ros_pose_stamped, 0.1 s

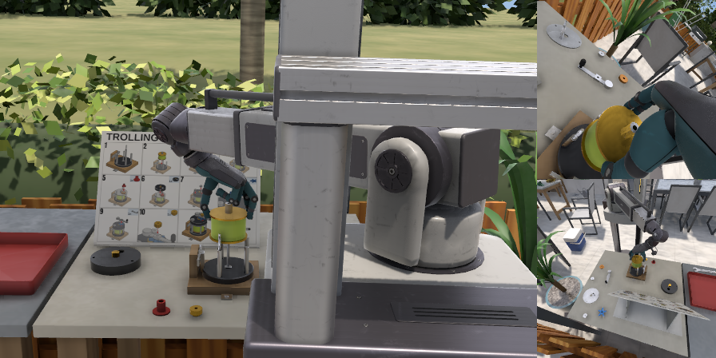R 505 315 164, 1 -2 -100, 8 -100 2, 77, tips 15 2 122, 24 95 122, 6 94 123, -8 29 64, -17 31 56. Base. Camera -747 208 621, 96 2 -29, 3 -100 3
pose: {position: {x: 0.5049, y: 0.3153, z: 0.1644}, orientation: {x: 0.999, y: 0.041, z: 0.003, w: 0.011}}
gripper: {position: 0.0772}
thumb: {thumb_x: 0.0155, thumb_y: 0.0019, thumb_z: 0.1224}
index: {index_x: 0.0237, index_y: 0.0947, index_z: 0.1217}
middle: {middle_x: 0.0065, middle_y: 0.0937, middle_z: 0.1232}
ring: {ring_x: -0.0077, ring_y: 0.0289, ring_z: 0.0636}
little: {little_x: -0.0173, little_y: 0.0305, little_z: 0.0561}
base: {forward: 0.0000, left: 0.0000, turn_left: 0.000}

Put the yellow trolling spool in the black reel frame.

pose: {position: {x: 0.5045, y: 0.3150, z: 0.1611}, orientation: {x: 0.999, y: 0.041, z: 0.003, w: 0.011}}
gripper: {position: 0.0625}
thumb: {thumb_x: 0.0151, thumb_y: 0.0169, thumb_z: 0.1224}
index: {index_x: 0.0237, index_y: 0.0899, index_z: 0.1234}
middle: {middle_x: 0.0060, middle_y: 0.0841, middle_z: 0.1228}
ring: {ring_x: -0.0080, ring_y: 0.0292, ring_z: 0.0625}
little: {little_x: -0.0168, little_y: 0.0305, little_z: 0.0566}
base: {forward: 0.0000, left: 0.0002, turn_left: 0.000}
